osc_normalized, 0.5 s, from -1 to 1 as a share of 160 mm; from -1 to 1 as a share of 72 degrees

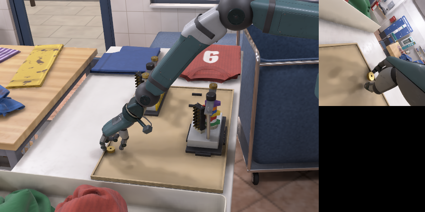R 592 -456 28, -9 -19 -98, 90 -43 0, 16, tips 15 35 125, 13 90 125, 6 43 74. Base. Camera 931 547 805, -38 -77 -52, -88 48 -5

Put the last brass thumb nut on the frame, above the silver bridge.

[0.000, 0.000, 0.000, -0.003, 0.000, -0.003, 0.76, -0.002, 0.028, 0.000, 0.000, 0.000, 0.000, 0.000, 0.000, 0.000, 0.000, 0.000, 0.000]
